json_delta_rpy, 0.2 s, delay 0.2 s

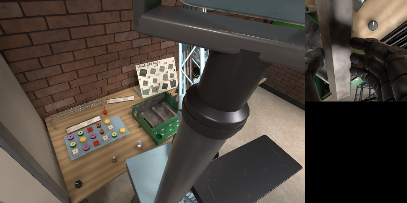R 571 -386 191, 11 13 -99, -62 -77 -17, 49, tips 0 -74 178, 30 -2 167, 0 -2 166, -30 -2 166. Base. Camera -126 310 947, 63 -37 -68, -43 -90 9

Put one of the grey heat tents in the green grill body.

{"arm": {"position": {"x": -1.1, "y": 27.1, "z": -4.1}, "rotation": {"roll": 0.4, "pitch": 0.1, "yaw": 4.7}, "grip": 0.23}}
